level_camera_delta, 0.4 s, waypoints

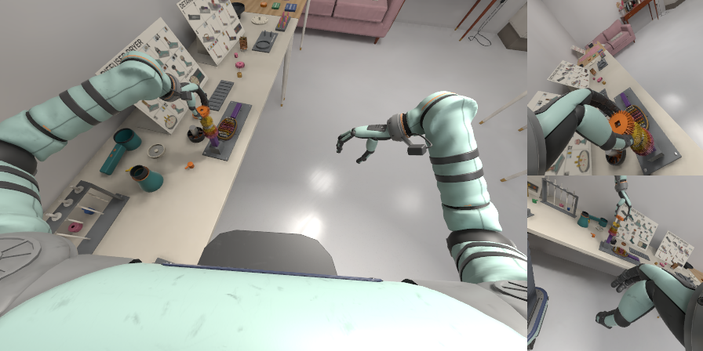R 248 427 290, -17 96 -21, -78 -1 63, 48, tips 13 9 104, 18 69 105, 3 70 105. L -198 404 448, 19 98 -3, -17 1 -98, 42, tips 13 -11 105, 18 -65 105, 4 -66 105. Base. Camera 629, 0 89 46, 100 0 0

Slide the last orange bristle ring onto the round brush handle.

R500500500500500500501t500500500i500500500 L500526500500500500485t501480496i499513498m500509498 B500500500
